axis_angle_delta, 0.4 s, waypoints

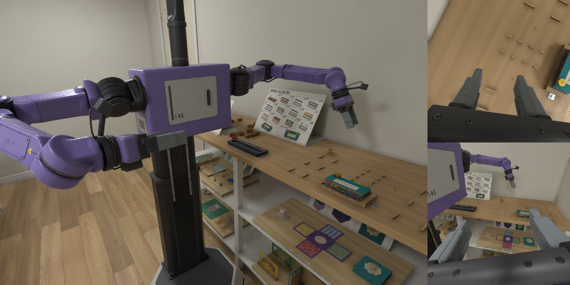R 371 -202 327, -18 98 -7, 95 19 23, 94. L 365 630 197, 43 12 -90, 26 -97 0, 52. Base. Camera 864 -389 505, -79 50 -35, 55 84 -5

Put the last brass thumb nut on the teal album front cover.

right position: 0.0 0.0 0.0
left position: -2.2 4.1 0.0; rotation: 0.09 -0.15 0.99 31.6
base: 0.0 0.0 0.0
